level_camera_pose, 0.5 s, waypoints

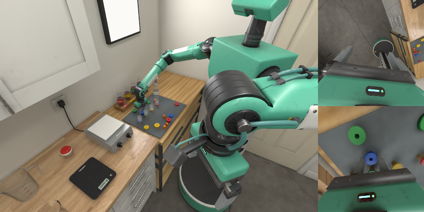R -157 892 1009, 1 100 0, 64 0 76, 39. L 101 343 171, 0 100 0, -30 0 95, 110. Base. Camera 932, -1 64 77, 100 1 0
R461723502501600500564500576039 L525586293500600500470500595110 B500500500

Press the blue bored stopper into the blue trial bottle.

R461718503500600500564500576028
